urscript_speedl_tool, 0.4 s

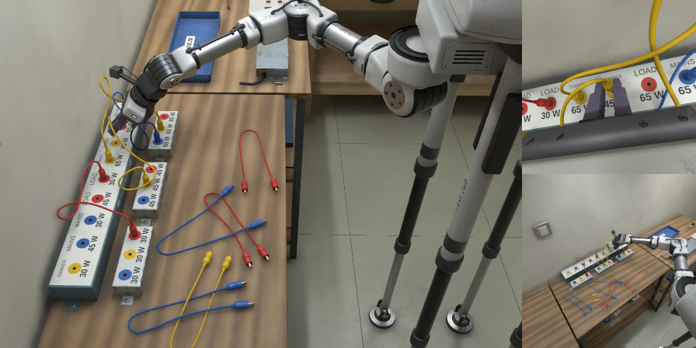R -377 879 1104, -67 74 1, 2 0 100, 14. Base. Camera 1804, -1 69 73, 100 1 0

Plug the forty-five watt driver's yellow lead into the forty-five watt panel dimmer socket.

speedl(in_tool([-0.029, 0.003, 0.032, 0.00, 0.00, 0.00]), a=5)
rq_move(254)
set_base([0.000, 0.000, 0.000])
